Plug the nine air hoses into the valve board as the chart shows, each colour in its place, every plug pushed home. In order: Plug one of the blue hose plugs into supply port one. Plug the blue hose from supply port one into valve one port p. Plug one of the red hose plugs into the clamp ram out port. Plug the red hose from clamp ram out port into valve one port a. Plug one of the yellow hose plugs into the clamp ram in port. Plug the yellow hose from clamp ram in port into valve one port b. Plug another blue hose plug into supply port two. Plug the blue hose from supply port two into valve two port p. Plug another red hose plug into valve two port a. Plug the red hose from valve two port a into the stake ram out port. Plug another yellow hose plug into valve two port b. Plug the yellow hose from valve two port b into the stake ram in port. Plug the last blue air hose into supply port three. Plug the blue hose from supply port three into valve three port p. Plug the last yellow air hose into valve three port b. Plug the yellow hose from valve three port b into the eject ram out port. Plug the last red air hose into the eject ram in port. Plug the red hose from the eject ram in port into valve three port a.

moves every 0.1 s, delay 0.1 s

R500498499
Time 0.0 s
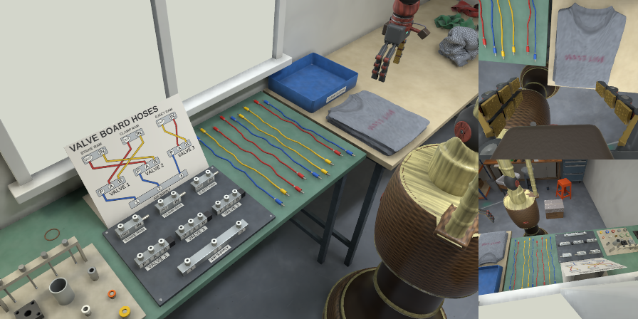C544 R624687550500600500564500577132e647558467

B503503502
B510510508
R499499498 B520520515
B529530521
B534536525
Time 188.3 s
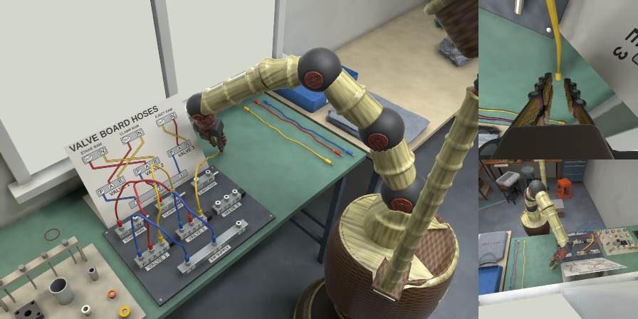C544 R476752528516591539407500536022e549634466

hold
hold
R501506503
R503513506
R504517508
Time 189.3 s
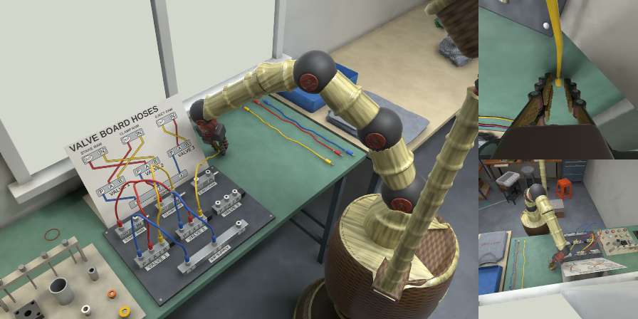C544 R477760532515591539407500536022e547638469

hold
R501498501500501500478
hold
hold
hold
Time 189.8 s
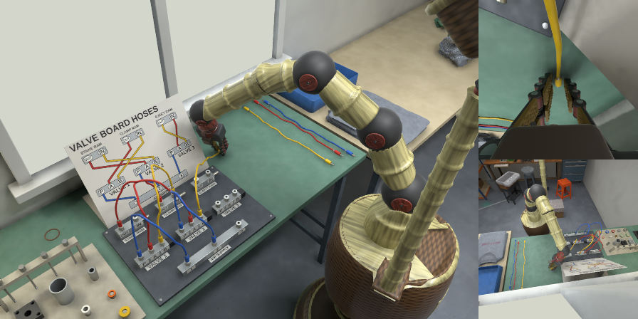C544 R477760532516591539407500537022e546638469

hold
hold
hold
hold
hold
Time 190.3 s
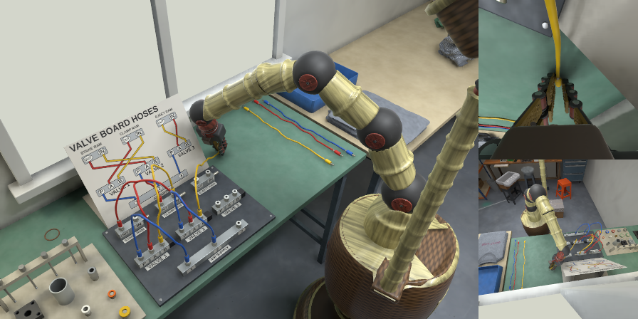C544 R477760532516591539407500537013e546638469

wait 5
R502498500
hold
hold
R501498500
hold
R501495500
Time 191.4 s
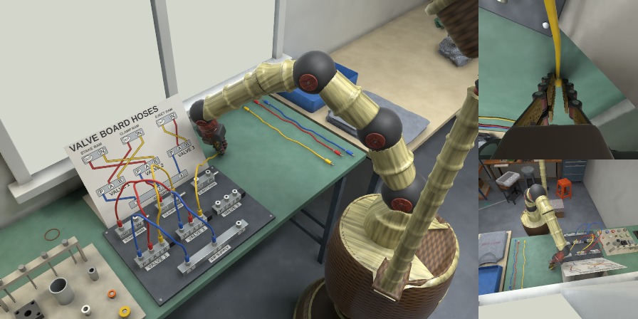C544 R477760532516591539407500537012e546638469

R501481499498499501500
R500465498495499502500
R498451494490500504500
R494447490486500504500
R486447482484500505500
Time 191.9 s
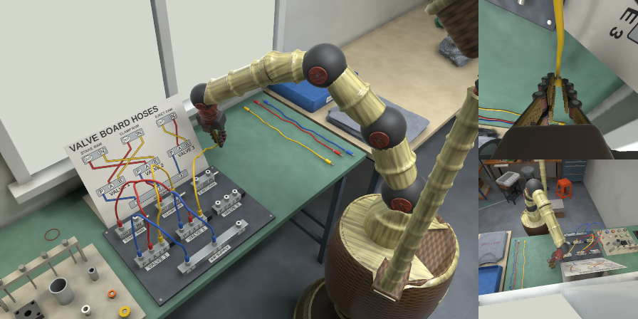C544 R476746530512594531407500536012e552633468

R480453473483499505500
R474463464482499505500
R470472458482499506500
R466482455482500506500
R464487454482499506500
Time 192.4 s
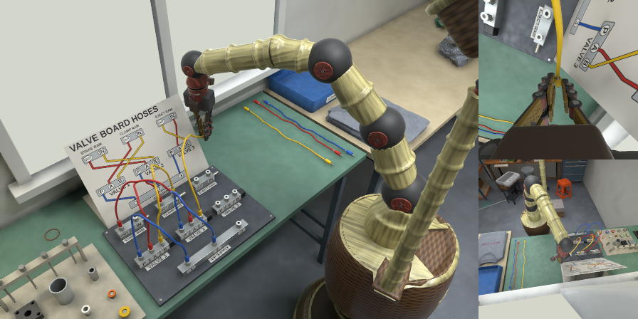C544 R463726513503600502406502535012e554629468

R463491454482499506500
R462493455482499507500
R460493457482500507500
R459493457482500507500
R458494457482499507500
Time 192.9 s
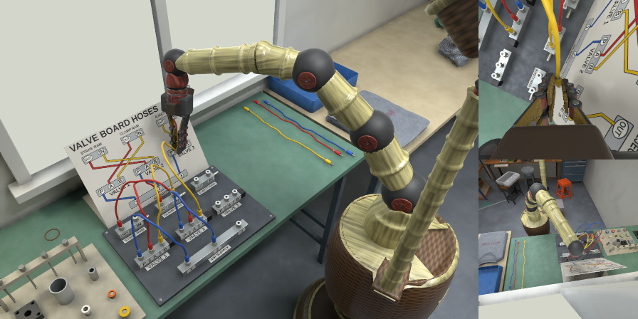C544 R443722491493596472406503534012e545636469

R459497457482499507500
R461501456483500507500
R465506453483500507500
R471513451483500507500
R478520451483500507500
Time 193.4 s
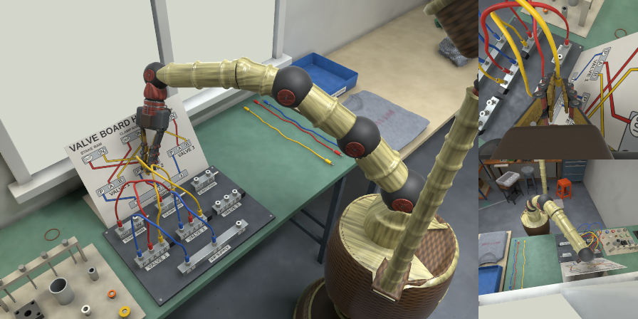C544 R422723467484582446405502532012e533649469

R485526455483500506500
R490528461485500505500
R494529472490500504500
R498526482
R501516491498501501500
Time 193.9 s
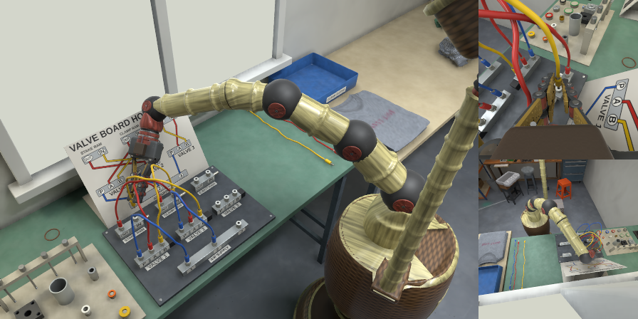C544 R415737448478566428405501531012e527657467

hold
hold
hold
hold
hold
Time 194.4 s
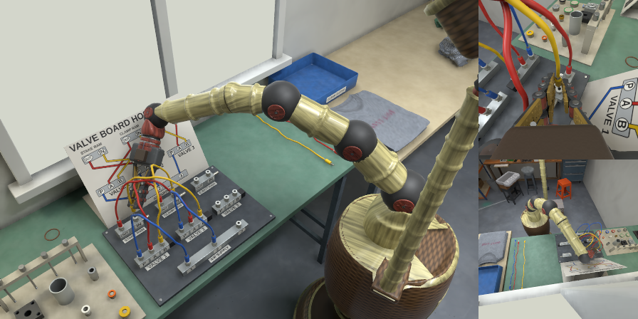C544 R415740447477565428405501531012e526658466

hold
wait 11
R501502500500500501500
R501506500499500501500
R502507500
R502504500
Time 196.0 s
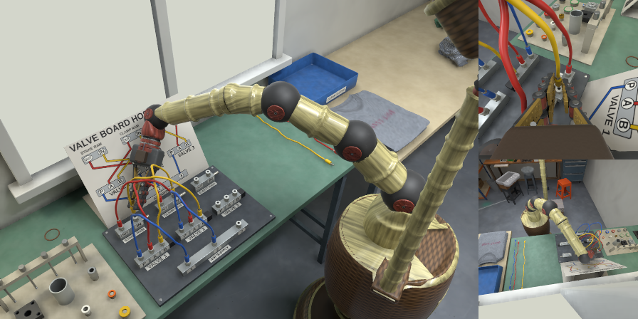C544 R415741447477565428405501531012e526659466

R502502500
R502503500
hold
R501500500
hold
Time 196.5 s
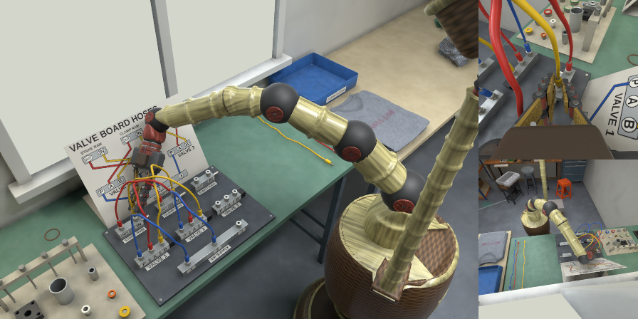C544 R415744447476565427405501531012e525660467

R502499500
R502499500
R502504500
R503509500
R503513500500500500500
R504514500
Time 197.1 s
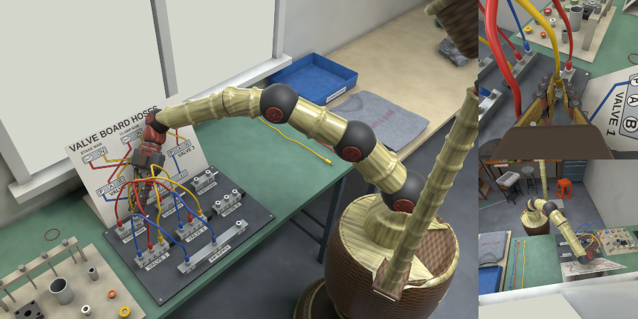C544 R415745447476564427405501532012e525661467

hold
R503509499
hold
hold
R503502500
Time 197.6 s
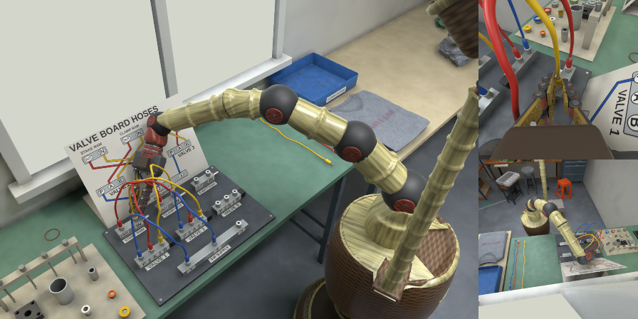C544 R415747447475563427405500532012e525662467

R502497500501500499514
R502496500501500499510
hold
hold
hold
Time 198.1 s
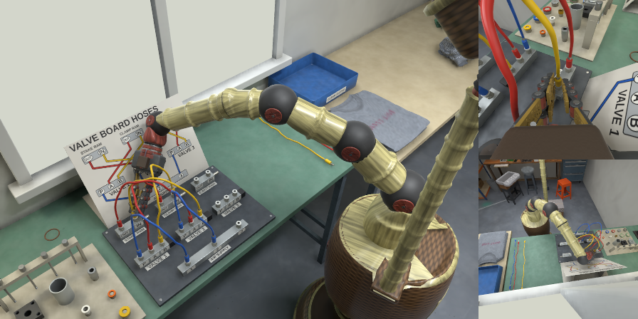C544 R415747447476564427405501532016e525661467

hold
R502496502
R505487512
R510477524500500499500
R515467535499503495500
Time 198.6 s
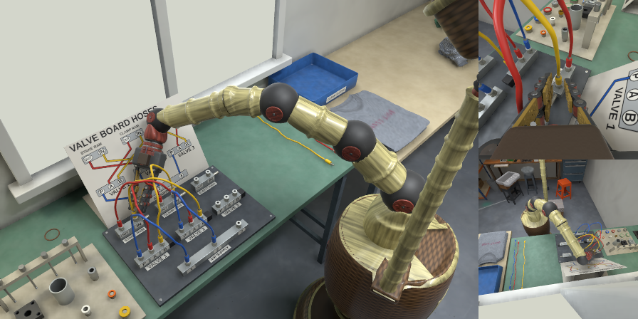C544 R416744450476564427405501532022e526660468

R520464540499506489500
R525465541499508486500
R531469540499508486500
R537474538498508486500
R542477536498508485500
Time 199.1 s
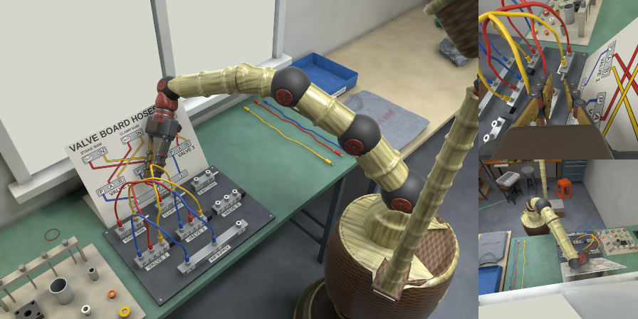C544 R428728470480567429412519543022e533653475

R545481534499508485500
R548483533499508485500
R550485531499508485500
R551488530500508485500
R551490529500508485500
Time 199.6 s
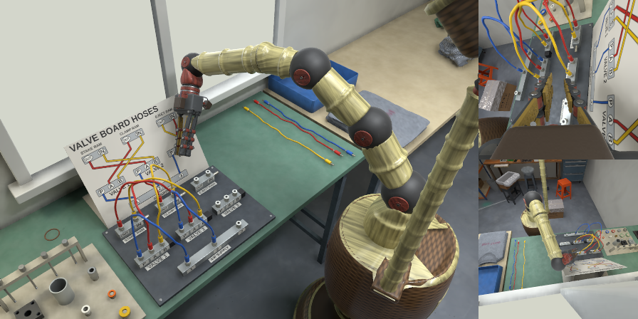C544 R452719487487570429427541555022e546642481

R553492528500508485500
R554494528500509485500
R554495527500509485500
R554495526501508485500
R555497525501508485500
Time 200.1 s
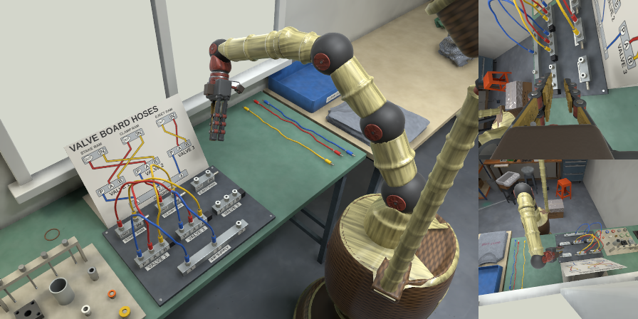C544 R479716502493572431450557565022e559634484

R555498524501509485500
R555499523501509485500
R555500523501509485500
R555501523502509485500
R555502523502509485500
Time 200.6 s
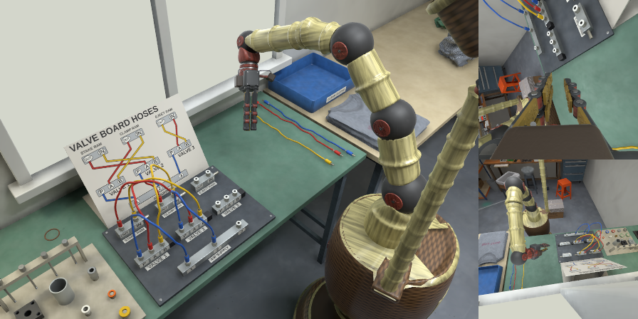C544 R507716514500574433477566572022e571628487

R556503522502509485500
R556505521502509485500
R555506520503509486500
R555508520503508486500
R556509519503509485500
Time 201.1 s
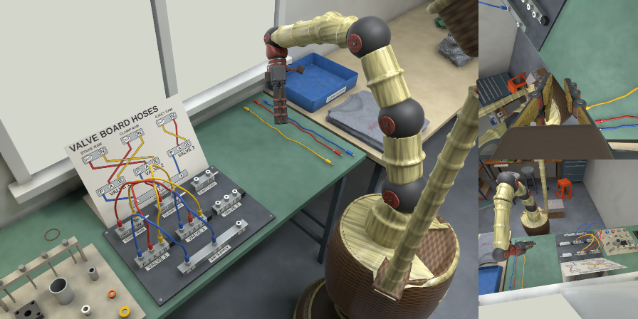C544 R535719525507575435506565576022e582625489

R555511519503509485500
R555513518503509485500
R554516516504509486500
R554518515504509486500
R553520514504509486500
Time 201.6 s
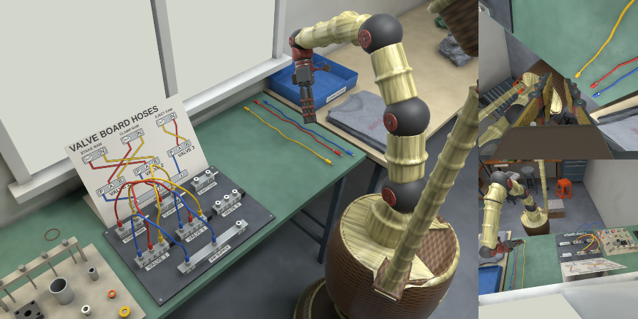C544 R563726535514576436534557575022e591625493

R552523513505509486500
R550527510505509486500
R549530507505509486500
R546535504505509486500
R541538499505509486500
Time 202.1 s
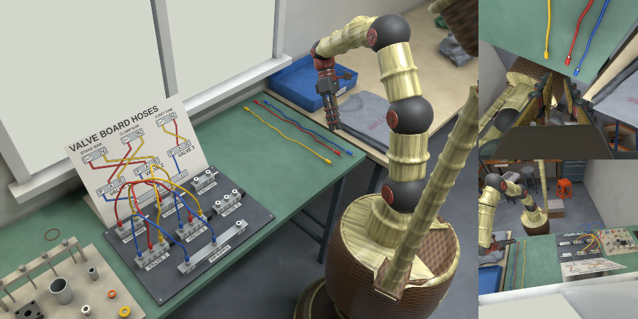C544 R589740541521576439559540570022e598628499

R530537494505507489500
R519532490504505492500
R509519492
R504507496
hold
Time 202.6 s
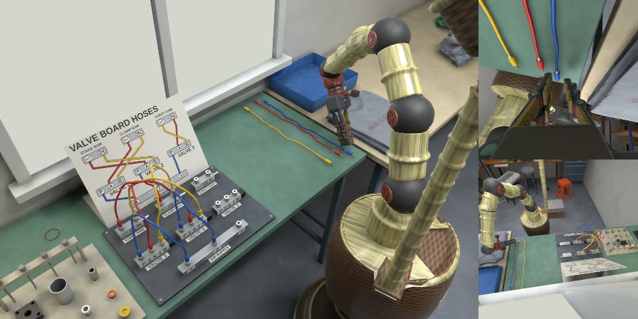C544 R601755539526576440570528566022e600632504

hold
hold
hold
R499499498
hold
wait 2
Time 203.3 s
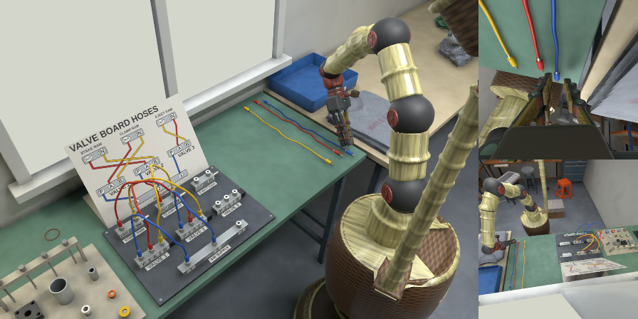C544 R601755538526576440570528566022e600632504

R501504494
R502509490500501500500
R503511489
R504509491
R504507493
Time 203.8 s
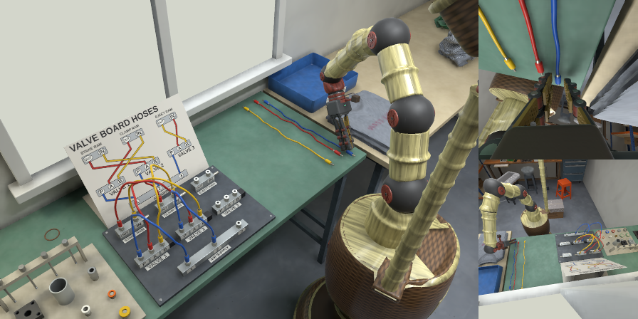C544 R601759535526576440571528565022e600633504

R502503495
R501500497
hold
hold
R500500498500500500478
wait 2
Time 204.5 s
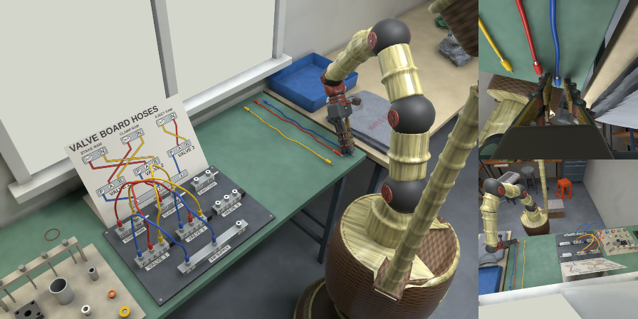C544 R602761534526576440571527565022e601633504

hold
hold
hold
hold
hold
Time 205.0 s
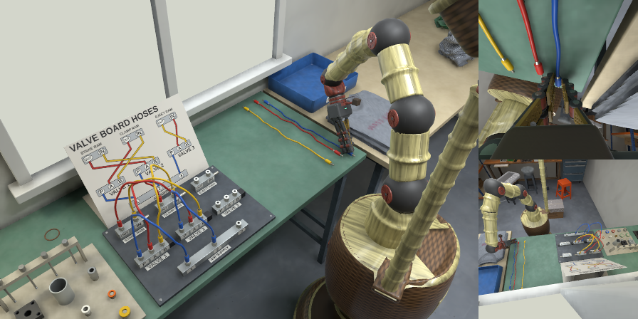C544 R602761534526576440570528565013e601633504

hold
hold
hold
hold
R501484498501499502500
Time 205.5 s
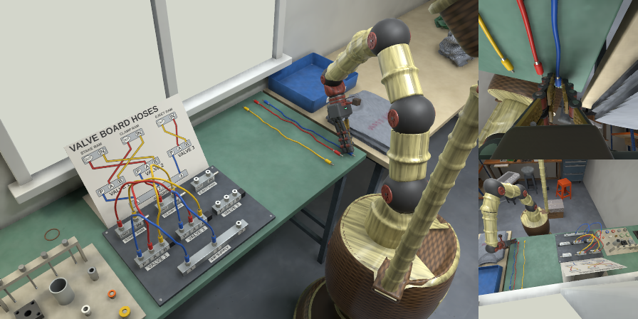C544 R602761534525576440570528565012e601633504

R499467497501498506500
R494451493501496511500
R488448487500494515500
R480449482499493517500
R473454478499493518500
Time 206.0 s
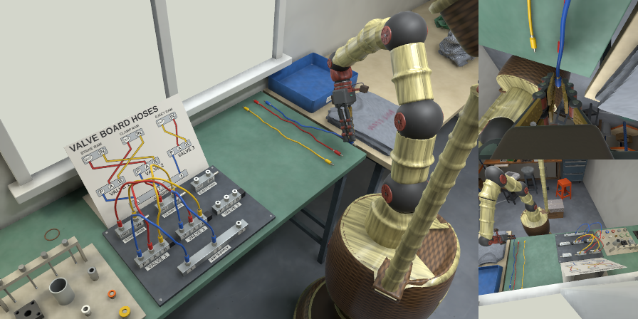C544 R599742530516580443560538570012e605623491

R466461473500493518500
R462468469501493518500
R459475466501493518500
R457480465501493519500
R456485465502493519500
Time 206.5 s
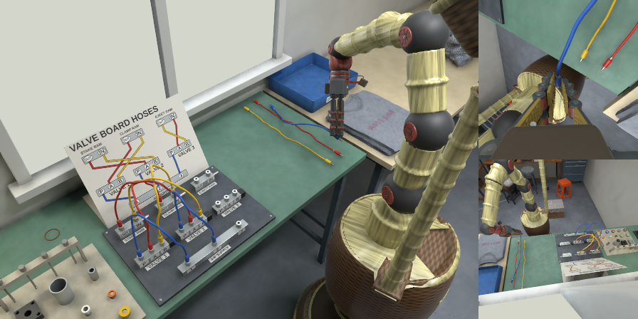C544 R580725516498584446536551578012e607613470

R456488464503493519500
R456491463503493519500
R455493462504493519500
R455495462504493518500
R456496462504493518500
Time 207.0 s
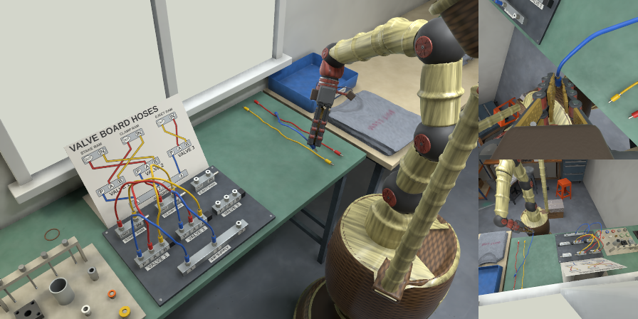C544 R557721497478584450508553585012e610609452

R456498462505493518500
R457500462506493519500
R457501461506494518500
R458502461506494518500
R458504461507494518500
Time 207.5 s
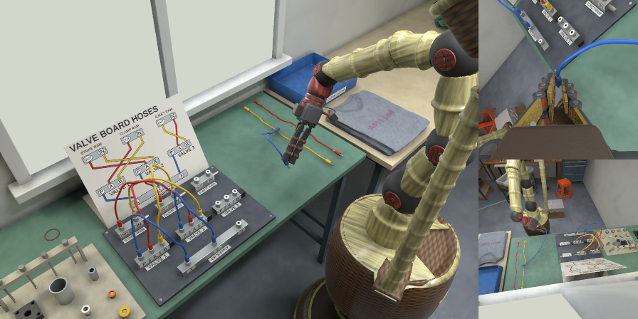C544 R536721480462580454485544589012e615609441

R459506461507494518500
R461508460507494517500
R462509460508494517500
R463512459508494518500
R466515459508495517500
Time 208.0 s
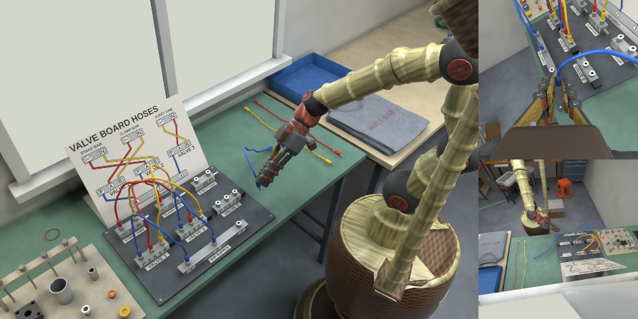C544 R514725459445573459465524590012e618611437

R472520463508496516500
R479524468508496514500
R489527478505497509500e485514506
R496526487503499505500
R499516495
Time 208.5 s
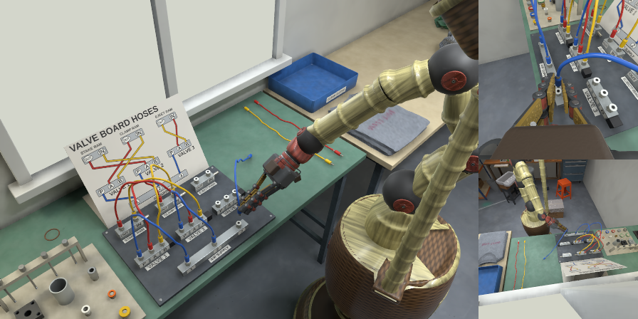C544 R501738441431563464454501589012e615618439

hold
hold
hold
R501500500
hold
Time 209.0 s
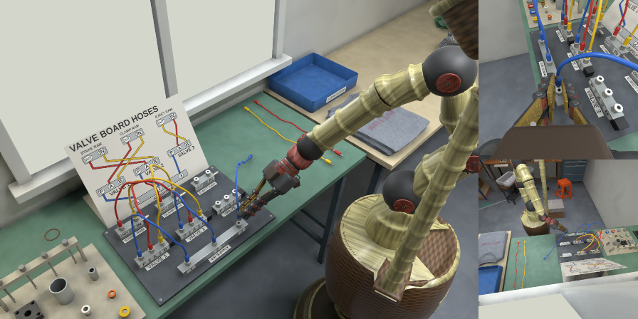C544 R500741440430562464454500589012e613620440

hold
hold
hold
hold
hold
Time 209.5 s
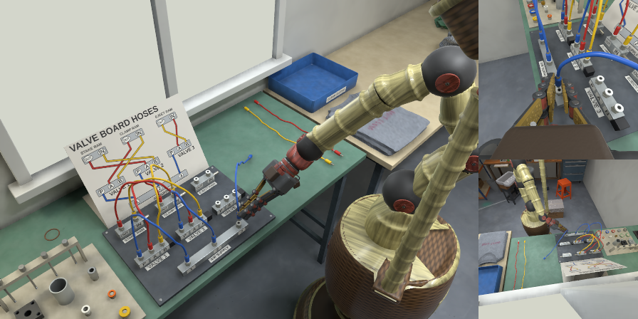C544 R500742440430562464454500589012e613620440

hold
hold
hold
hold
hold
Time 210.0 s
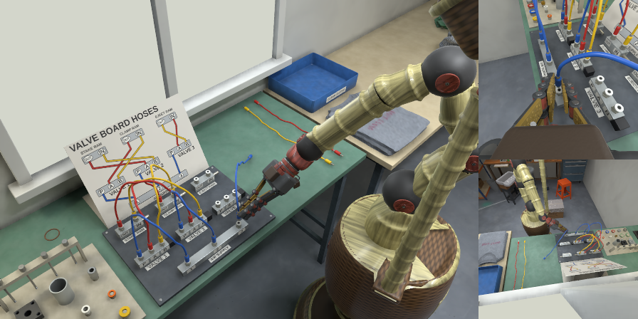C544 R500742440430562464454500589012e613620440

hold
hold
hold
R501503500500500502500
R501507500500500503500
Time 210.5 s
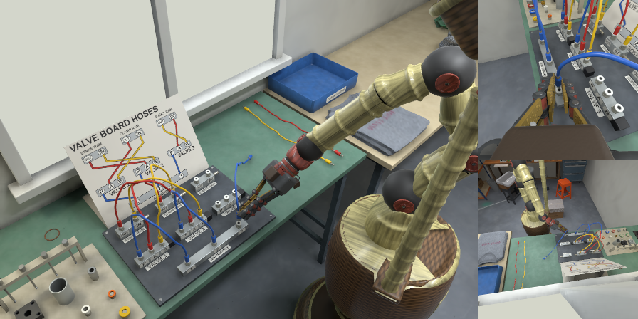C544 R500742440430562464454500589012e613620440

R501507501
R501503501
R501503500
R501504500
hold
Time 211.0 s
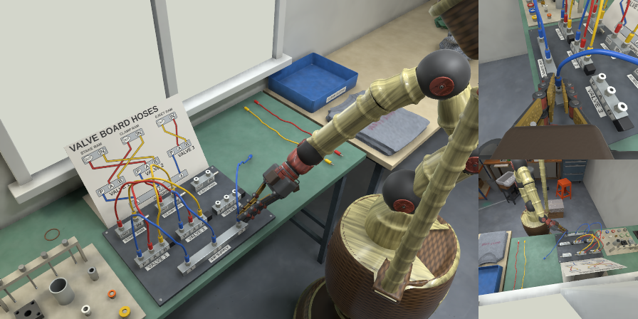C544 R500745440429560464454499589012e611622441

hold
hold
R501500499
R501501499
R501505499
